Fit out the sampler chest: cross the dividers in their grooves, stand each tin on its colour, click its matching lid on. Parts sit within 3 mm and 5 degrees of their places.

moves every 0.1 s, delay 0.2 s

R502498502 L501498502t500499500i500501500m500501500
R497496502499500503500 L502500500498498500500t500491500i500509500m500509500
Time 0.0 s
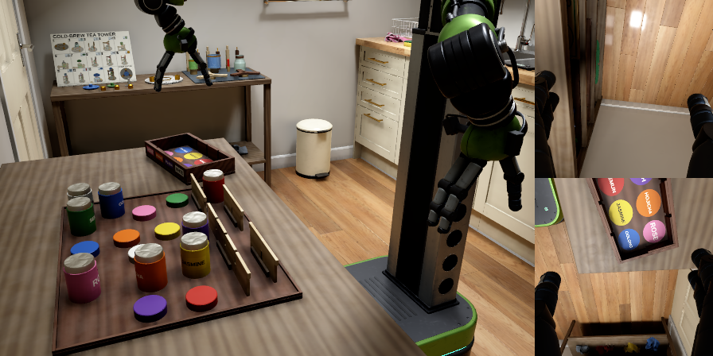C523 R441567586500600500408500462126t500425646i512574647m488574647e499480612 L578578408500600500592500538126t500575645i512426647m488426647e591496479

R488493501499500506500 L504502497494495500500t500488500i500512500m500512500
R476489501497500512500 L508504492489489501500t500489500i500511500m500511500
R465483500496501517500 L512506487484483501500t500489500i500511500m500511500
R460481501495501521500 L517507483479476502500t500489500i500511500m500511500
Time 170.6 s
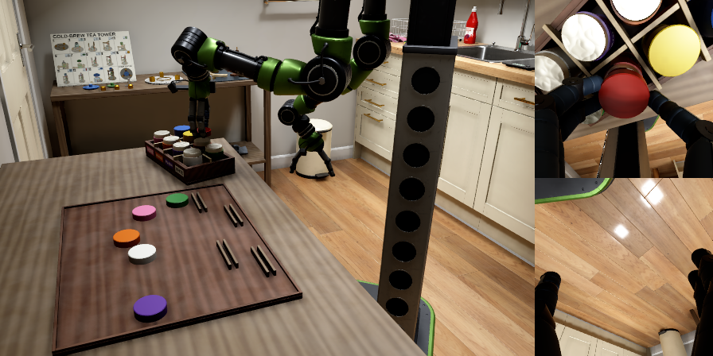C523 R540660649507599514407502536126t500425646i512574647m488574647e581550622 L455594563499600496513504599042t500531645i512472647m488472647e534550521

L501507498
L501508499
L501507499
L501507500
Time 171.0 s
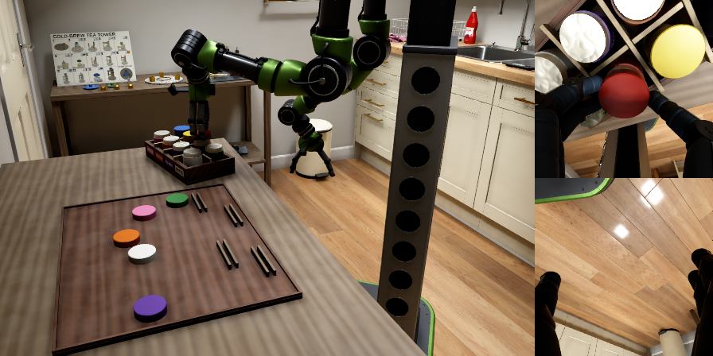C523 R540660650507599514407502536126t500425646i512574647m488574647e581550622 L455596563499600496513504599042t500531645i512472647m488472647e534550521

L501507500
L501507500
L501506499
L501504499
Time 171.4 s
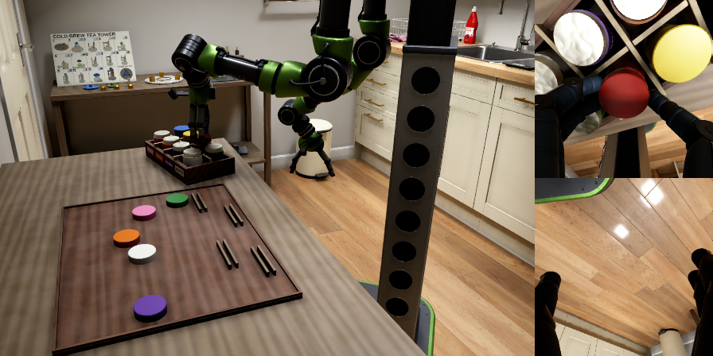C523 R540660650507599514407502536126t500425646i512574647m488574647e581550622 L455599563499600496513504599042t500531645i512472647m488472647e535550521

hold
hold
L501500500
hold
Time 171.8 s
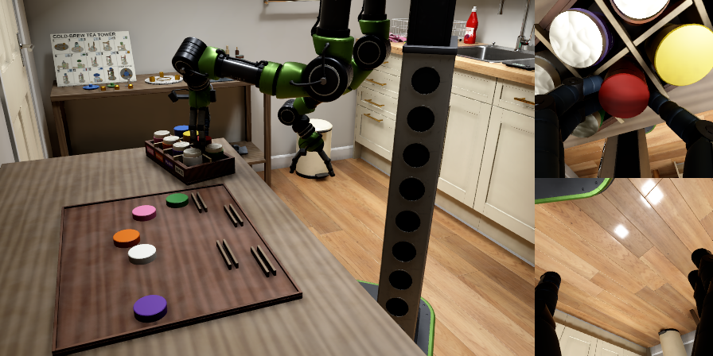C523 R540660650507599514407502536126t500425646i512574647m488574647e581550622 L455600563499600496513504599042t500531645i512472647m488472647e535550521

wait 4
L501501499
hold
hold
Lt500486497i500513497m500513497
Lt500495499i500504499m500504499
Lt500501500i500499500m500499500
L501500500t500502500i500498500m500498500
L501497500t500503500i500497500m500497500
L501492500t500504500i500496500m500496500
L500486499501500500500
L500484499502500500500t500501500i500496500m500496500
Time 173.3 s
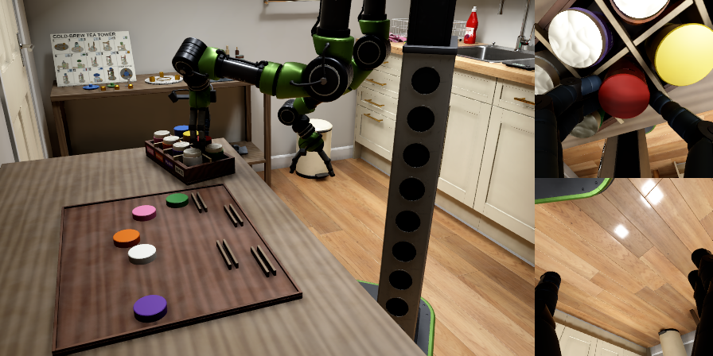C523 R540660650507599514407502536126t500425646i512574647m488574647e580550622 L455600563499600496513504599048t500534645i512469647m488469647e535550521

L500487499
hold
hold
Lt500500501
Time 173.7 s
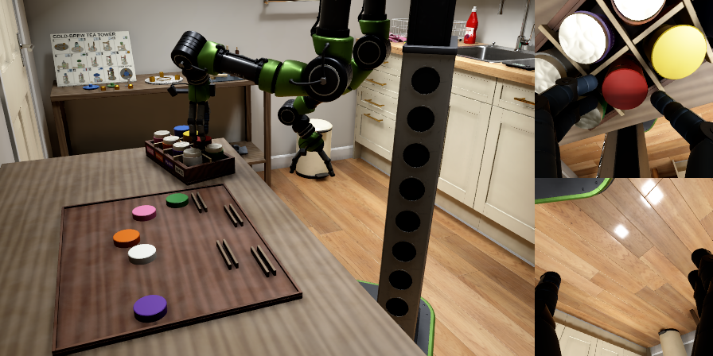C523 R540660650507599514407502536126t500425646i512574647m488574647e581550622 L455595563499600497513503599053t500536645i512466647m488466647e534550521

hold
Lt500492500i500509500m500509500
Lt500482500i500518500m500518500
Lt500483500i500518500m500518500
Li500512500
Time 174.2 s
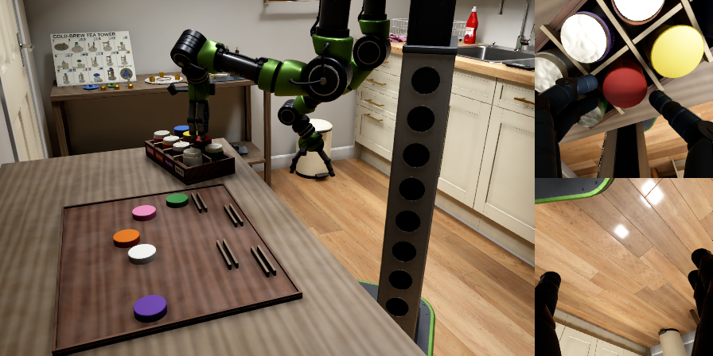C523 R540660650507599514407502536126t500425646i512574647m488574647e581550622 L455595563499600497513503599047t500532646i512468647m488469647e534550521

hold
hold
hold
hold
hold
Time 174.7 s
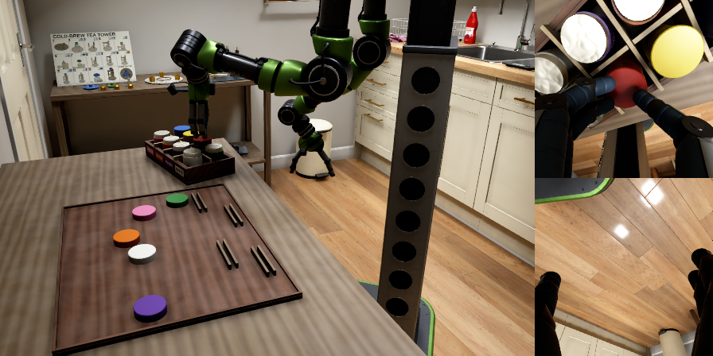C523 R540660650507599514407502536126t500425646i512574647m488574647e581550622 L455595563499600497513503599017t500518646i512484647m488484647e534550521

hold
L501505500
L501511500
L501516500
L501517499
L501518498
L501516498t500502502i500502500
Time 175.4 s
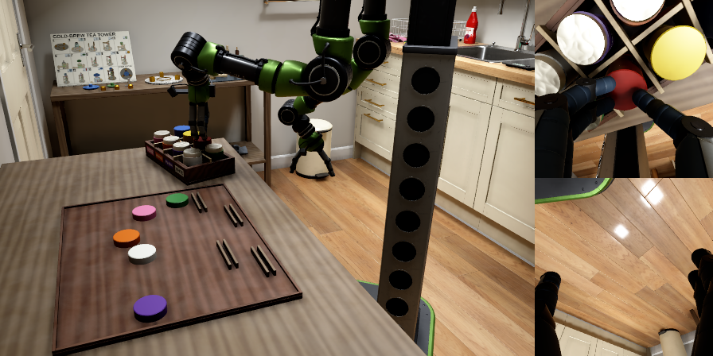C523 R541660649507599514407502536126t500425646i512574647m488574647e580550622 L455596563499600498513502599016t500516645i512483647m488483647e534550521

L501506498t500503503
L501496498t500504503i500503500m500502501
L501494498t500505504
Lt500505503i500501500m500501500
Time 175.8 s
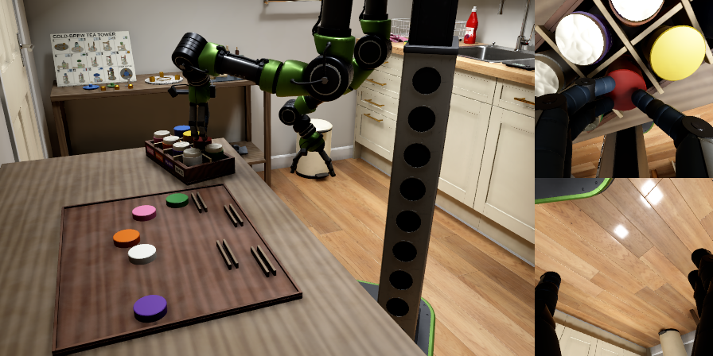C523 R541660650507599514407502536126t500425646i512574647m488574647e580550622 L455596563499600498513502599016t500516645i512484647m488483647e534550521

L502496499500500500500t500503501i500499500
Lt500499498m500499500
Lt500497497
Li500499500m500499500
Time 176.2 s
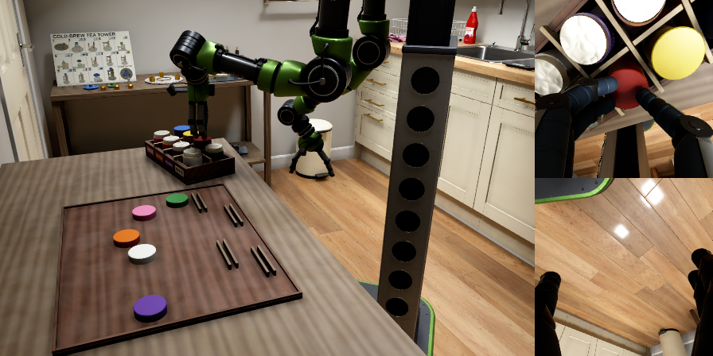C523 R540660650507599514407502536126t500425646i512574647m488574647e581550622 L454595563500600498513502599019t500521648i512485646m488485647e534550521

Lt500498499
L500500500
L500499500
hold
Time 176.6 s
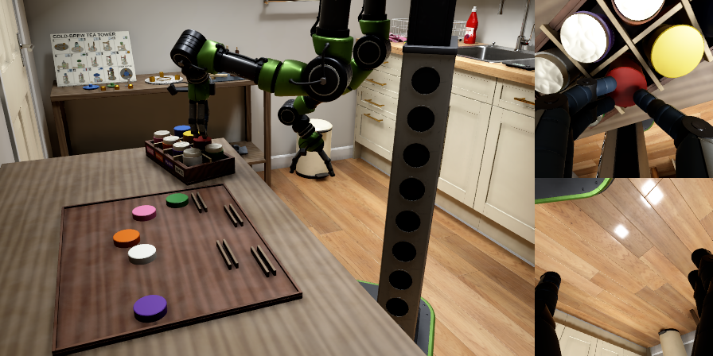C523 R540660650507599514407502536126t500425646i512574647m488574647e580550622 L455595563500600498513502599017t500518646i512484646m488484647e534550521

hold
L500491491500498500500t500508500i500491500m500492500
L498483480500496500500t500516500i500483500m500483500
L496480461500492500500t500520500i500480500m500480500
L495483444500488500500
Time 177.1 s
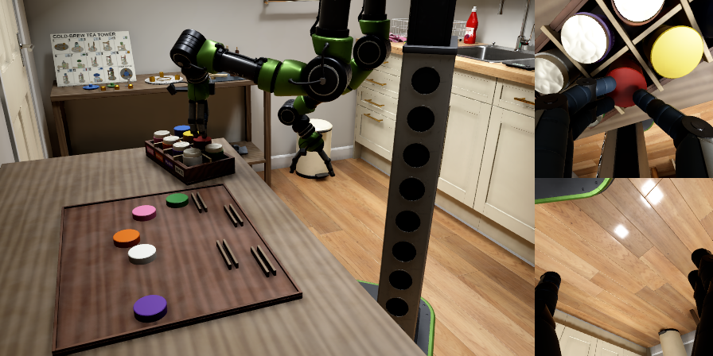C523 R540660650507599514407502536126t500425646i512574647m488574647e581550622 L454594562500600498513502599019t500519646i512483646m488483647e534550521

L494488431499484500500
L494493425499482500500
L494497423499482500500
L493502423499481500500
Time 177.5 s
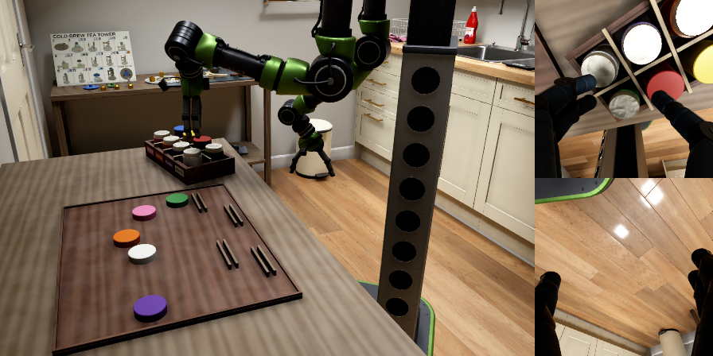C523 R540660650507599514407502536126t500425646i512574647m488574647e581550622 L452588543500600498497502600058t500538646i512464647m488464647e537550520

L493508424499482500500
L493515426498482500500
L494527434498485500500
L495537445499488500500
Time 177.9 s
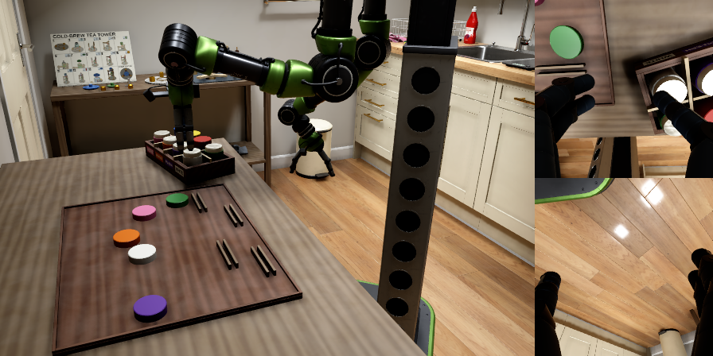C523 R540660650507599514407502536126t500425646i512574647m488574647e580550622 L449589516500600498476502597059t500539646i512463646m488463647e535550520

L497540463499492500500
L500535480
L501522492
L501510498
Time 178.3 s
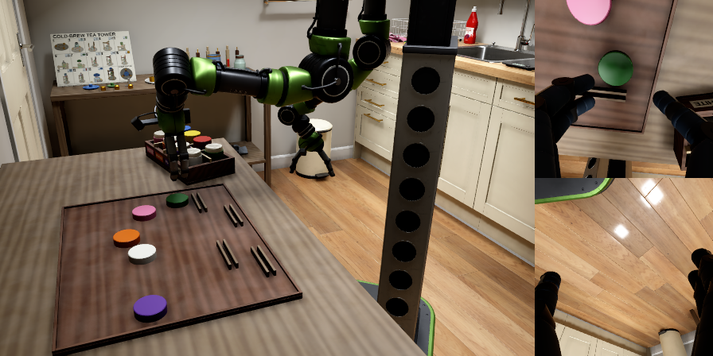C523 R540660649507599514407502536126t500425646i512574647m488574647e580550622 L447601499501600498462502593059t500539646i512463646m488463647e532550518

hold
hold
hold
hold
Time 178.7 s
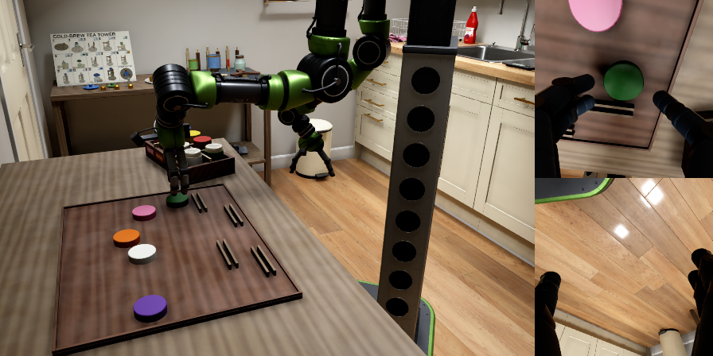C523 R540660649507599514407502536126t500425646i512574647m488574647e580550622 L447605498501600497462503592059t500539646i512463646m488463647e532550518

hold
L502499500
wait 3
L501511500
L501522500500499500500
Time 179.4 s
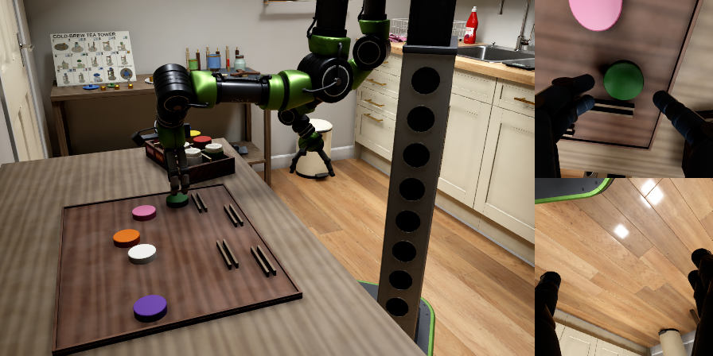C523 R540660649507599514407502536126t500425646i512574647m488574647e580550622 L447605498501600497462503592059t500539646i512463646m488463647e532550518

L502526500
L501521500
L501512500
hold
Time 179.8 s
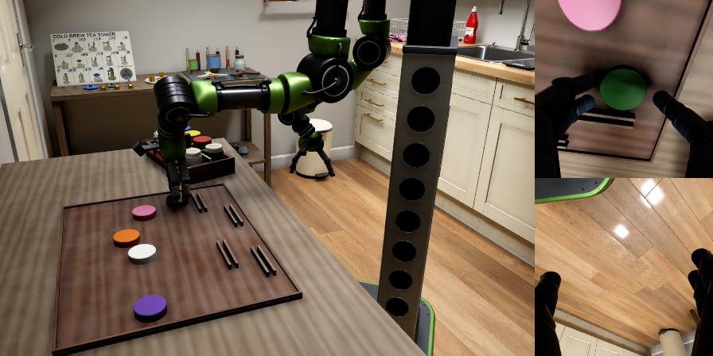C523 R540660649507599514407502536126t500425646i512574647m488574647e580550622 L447612498502600497461503592059t500539646i512463646m488463647e532550518

L501501500
hold
hold
Lt500492500i500508500m500505500
Lt500490500i500510500
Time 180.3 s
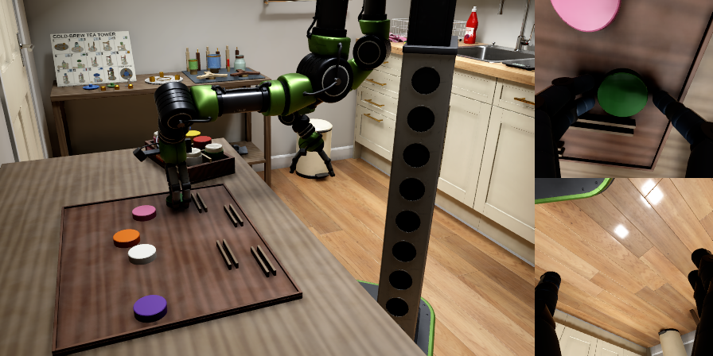C523 R540660649507599514407502536126t500425646i512574647m488574647e580550622 L447614498501600497461503592058t500538645i512463646m488463647e532550518

Lt500495500i500505500m500505500
Lt500495500i500505500m500506500
Lt500499500i500499500m500506500
Lt500492499i500506499m500505499
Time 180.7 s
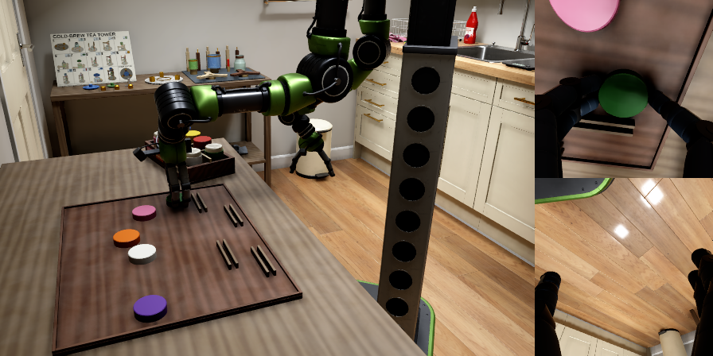C523 R540660650507599514407502536126t500425646i512574647m488574647e580550622 L447614498501600497461503592047t500533646i512469647m488468647e532550518

Lt500477493i500517496m500515496
Lt500465485i500527491m500525491
L501494500t500467486
L501482501t500471489i500525492
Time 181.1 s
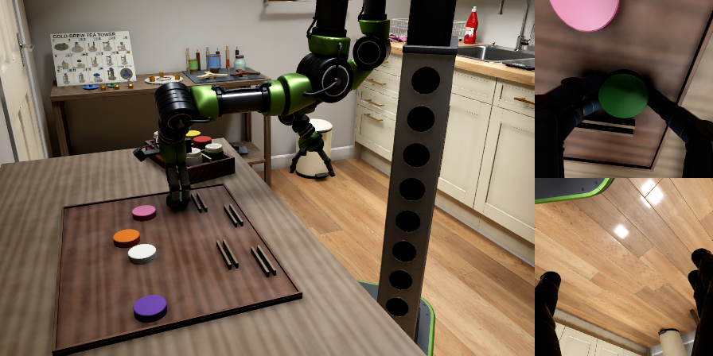C523 R540660650507599514407502536126t500425646i512574647m488574647e580550622 L447614498501600497461503592042t500530645i512471646m488471647e532550518

L503466506500501500500t500474491i500524493m500523493
L505452514500502500500t500475491i500523493m500522493
L510447527500504500500t500476492
L514451541500507500500t500477493i500522494m500521494
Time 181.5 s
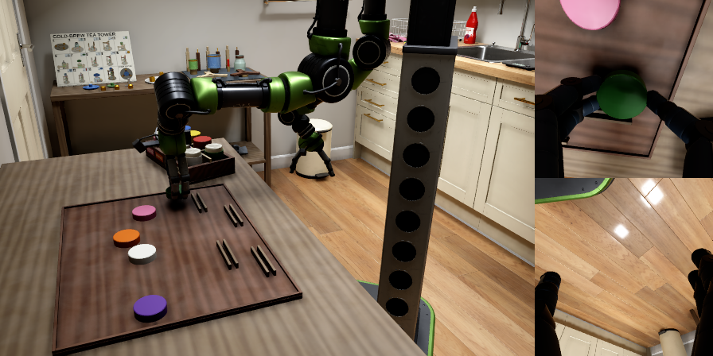C523 R540660649507599514407502536126t500425646i512574647m488574647e580550622 L448605499501600497462503592041t500529644i512471646m488470647e533550519

L518464554500510499500i500521494m500520494
L521479563500513499500t500477493
L522490568500514499500
L523497570500516500500
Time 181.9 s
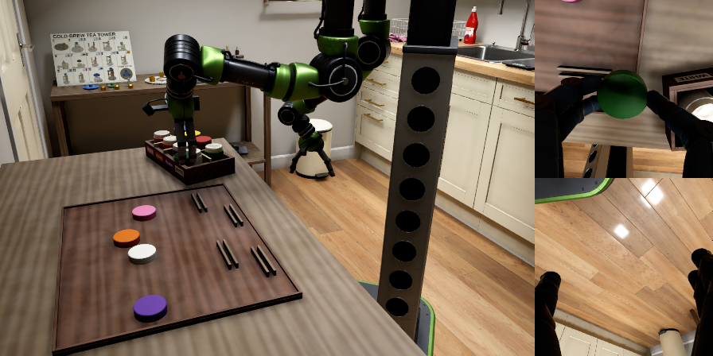C523 R540660649507599514407502536126t500425646i512574647m488574647e580550622 L453591516501600496472504596042t500529644i512471646m488470647e540550521

L523499568501516500500
L522500565501516500500
L519504555501514500500
L513510540501510500500
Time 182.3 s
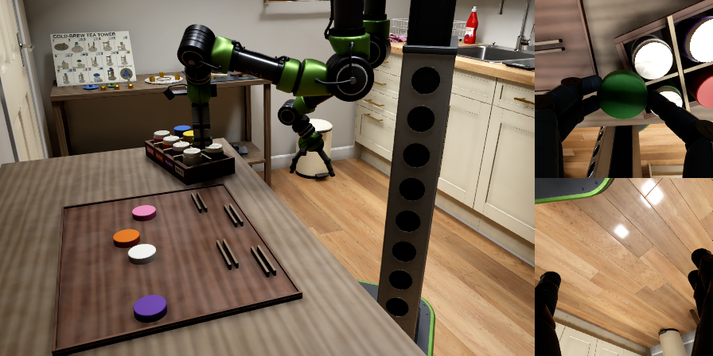C523 R540660650507599514407502536126t500425646i512574647m488574647e580550622 L460590537501600495488505599042t500529644i512471646m488470647e546549521

L508513523501506500500t500478493i500520494m500519494
L504510510
hold
hold
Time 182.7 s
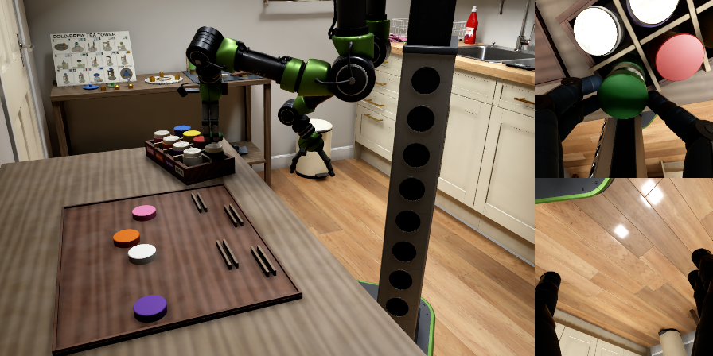C523 R540660650507599514407502536126t500425646i512574647m488574647e580550622 L464593550500600495499505600042t500529644i512471646m488471646e548549518

hold
L500502499
L500505499
L500507499
L501508499
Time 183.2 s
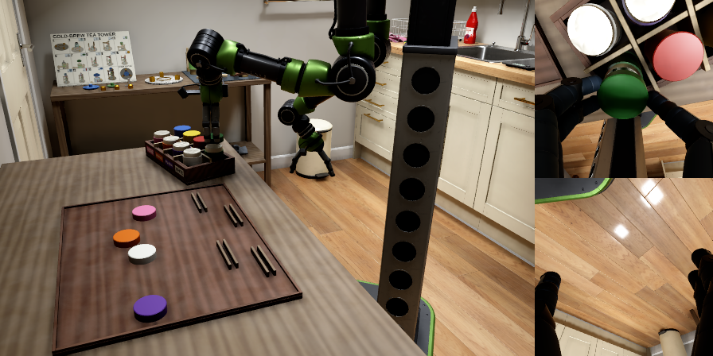C523 R540660650507599514407502536126t500425646i512574647m488574647e580550622 L464594550500600496500504600042t500529644i512471646m488470646e548549518

L501508499
L501507500
L501507500
L501506500
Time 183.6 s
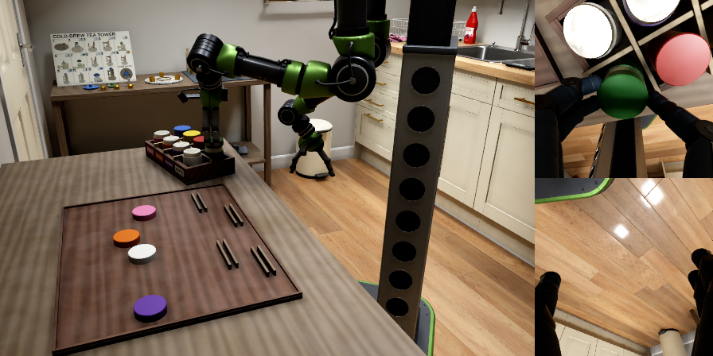C523 R540660650507599514407502536126t500425646i512574647m488574647e580550622 L464597550500600496500504600042t500529644i512471646m488470646e548549518

L501506500
L501504500
L501503500
hold
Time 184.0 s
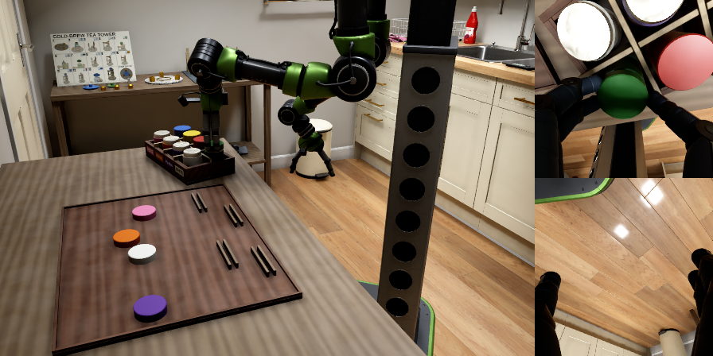C523 R540660650507599514407502536126t500425646i512574647m488574647e580550622 L464599550500600496500504600042t500529644i512471646m488471646e548549518

hold
Lt500483495i500516496m500515496
L501501499t500494499i500506499m500505499
L501500499t500501500i500499500m500499500
L501499499t500502500i500498500m500498500
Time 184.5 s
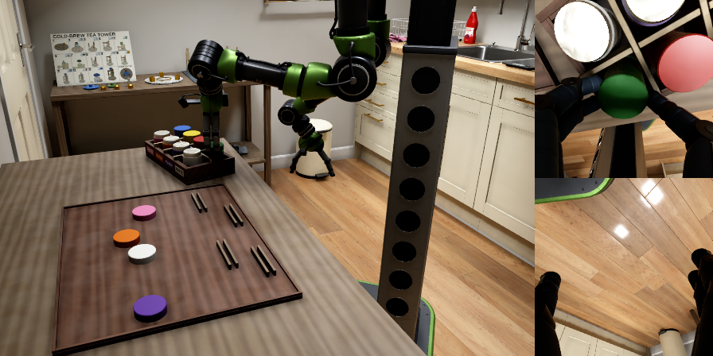C523 R540660650507599514407502536126t500425646i512574647m488574647e580550622 L464600550500600496500504600042t500529644i512471646m488470646e548549518

L501496500t500503500i500497500m500497500
L500492500t500503500i500497500m500496500
L500487499501500501500i500497500
L501484498502500501500i500497500m500498500
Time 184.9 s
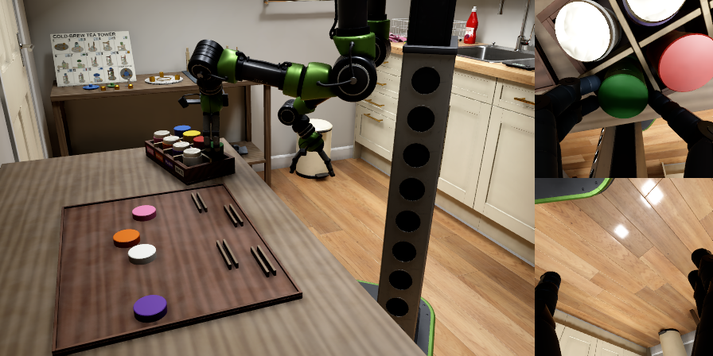C523 R540660650507599514407502536126t500425646i512574647m488574647e580550622 L464600550500600496500504600047t500533645i512469646m488468646e549549518

L502488498
L501493499t500501501
hold
hold
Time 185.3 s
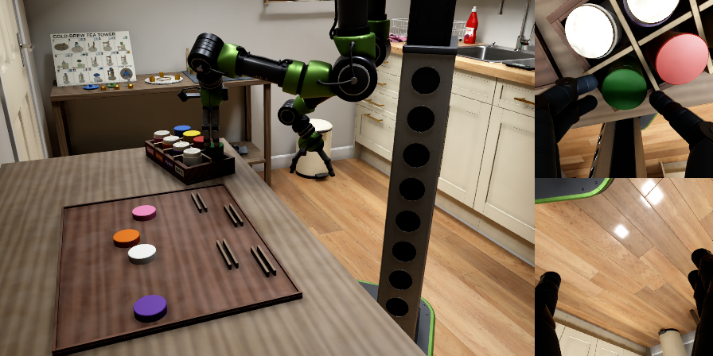C523 R540660650507599514407502536126t500425646i512574647m488574647e580550622 L464595550499600497500503600052t500534645i512466646m488466646e549549518

Lt500501500
Lt500490500i500508500m500510500
Lt500482500i500517500m500517500
Li500517500m500517500
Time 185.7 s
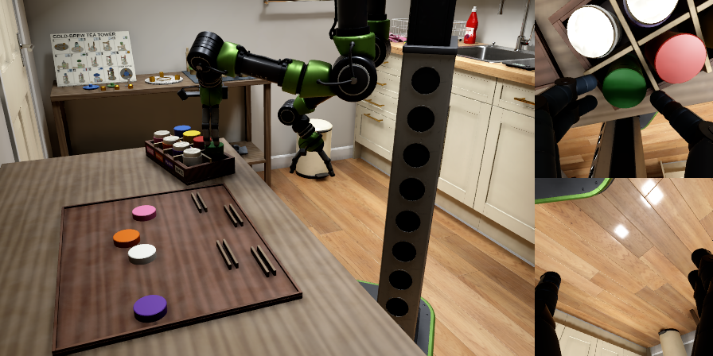C523 R540660650507599514407502536126t500425646i512574647m488574647e580550622 L464595550499600497500503600051t500534645i512466646m488467646e549549518

hold
Li500506500
hold
hold
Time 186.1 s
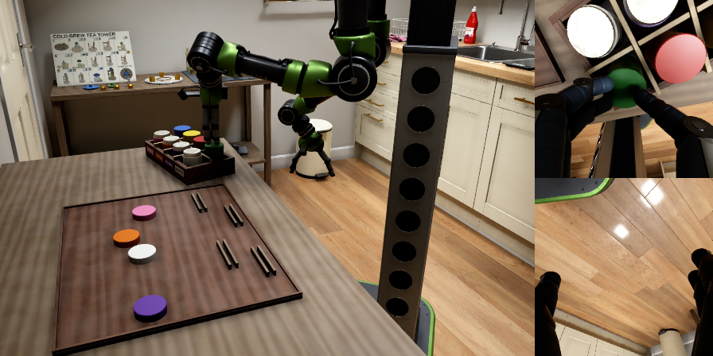C523 R540660650507599514407502536126t500425646i512574647m488574647e580550622 L464595550499600497500503600019t500518646i512482646m488483646e549549518

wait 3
L501505499
L501511499500500499500
L502516499
L501517499
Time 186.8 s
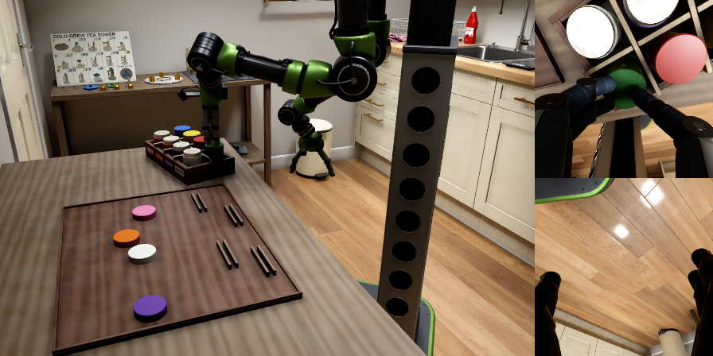C523 R540660650507599514407502536126t500425646i512574647m488574647e580550622 L464596550500600498500502600017t500517645i512484647m488484646e549549518

L502517499
L502515499t500501502i500502500m500501501
L502505499t500502503i500503501
L502495498t500503504i500504501m500502502
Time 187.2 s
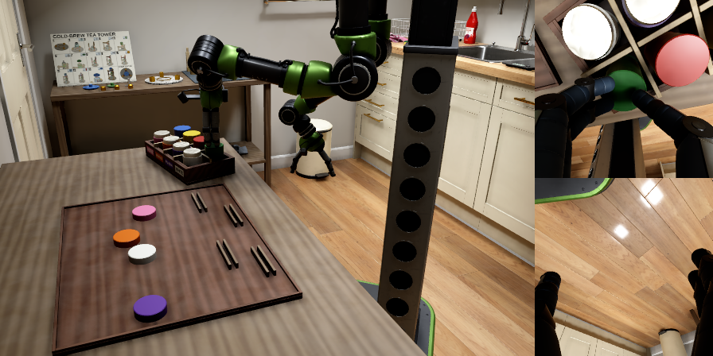C523 R541660650507599514407501536126t500425646i512574647m488574647e580550622 L464597550499600498500502600017t500516644i512483646m488483646e548549518

L502493498t500505504i500505501m500503502
Lt500505503i500502500m500502500
Lt500502500i500499499m500500499
Lt500498498
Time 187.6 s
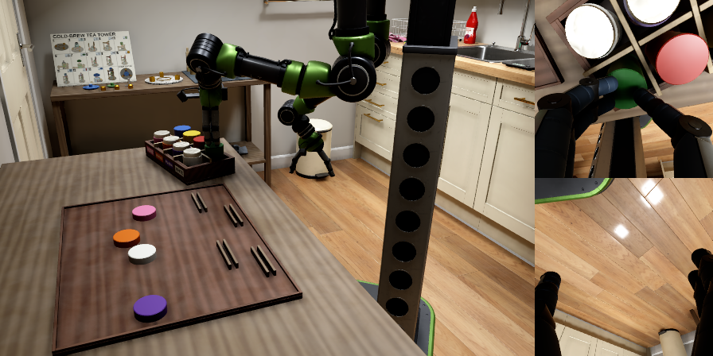C523 R540660650507599514407502536126t500425646i512574647m488574647e580550622 L464595550500600498500502600018t500520648i512486647m488485648e548549518

Lt500497497i500497499
L499498499t500498498i500497500m500498500
L495491490500498500500t500508499i500490501m500490500
L490483479500495500500t500517500i500482501m500482500
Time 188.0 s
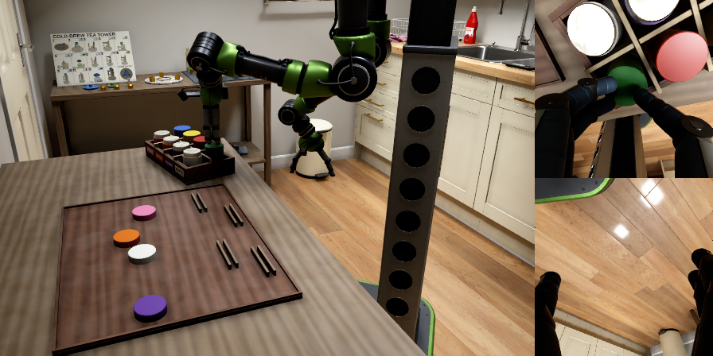C523 R541660650507599514407502536126t500425646i512574647m488574647e581550622 L464595550500600497500503600017t500518646i512485646m488484647e548549518

L482480459500490500500t500519500i500480500m500480500
L474482442499486500500
L468488430499484500500
L466493425499484500500
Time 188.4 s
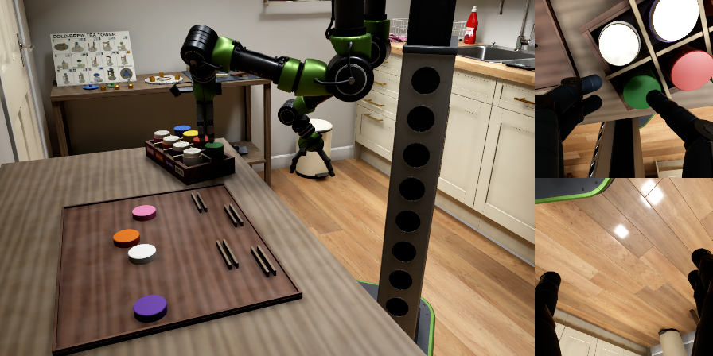C523 R540660650507599514407502536126t500425646i512574647m488574647e580550622 L458589538501600498490502599053t500536646i512465647m488466647e544550520

L465498423499485500500
L465501422499487500500
L466506422499489500500
L466513424499491501500
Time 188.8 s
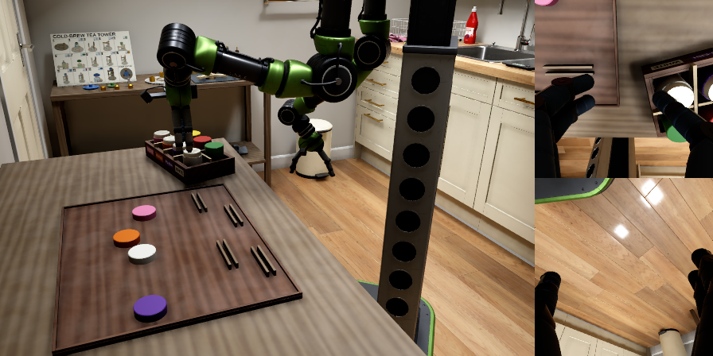C523 R540660650507599514407502536126t500425646i512574647m488574647e580550622 L446588512502600498472502596058t500538646i512462647m488463647e532550519

L469525431498493501500
L473535440498494500500
L482539459
L490536476
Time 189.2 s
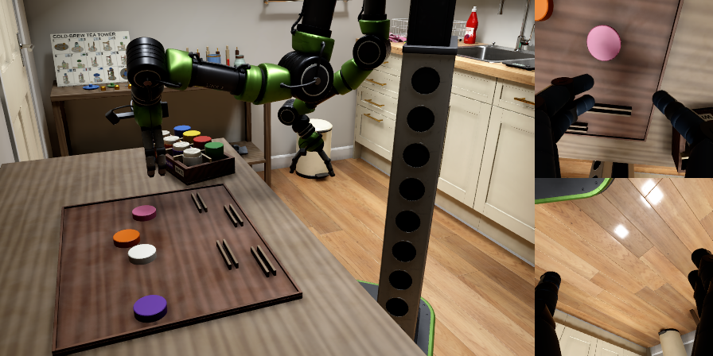C523 R540660649507599514407502536126t500425646i512574647m488574647e581550622 L435595488502600497463503593059t500538646i512462647m488463647e518548511

L497525491
hold
hold
hold
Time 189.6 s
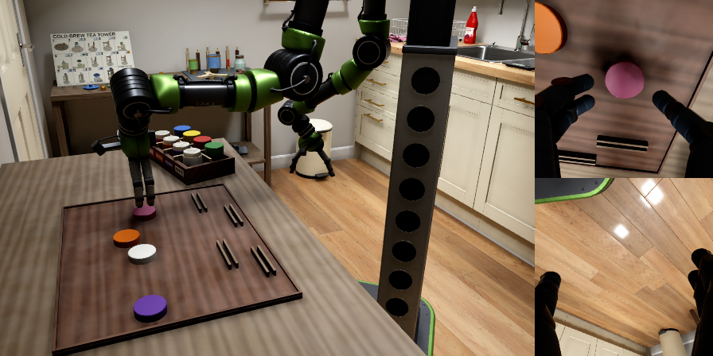C523 R540660649507599514407502536126t500425646i512574647m488574647e581550622 L432605482502600497462504592059t500538646i512462647m488463647e514546508

hold
hold
L500511501500500501500
L500521501
L501526501
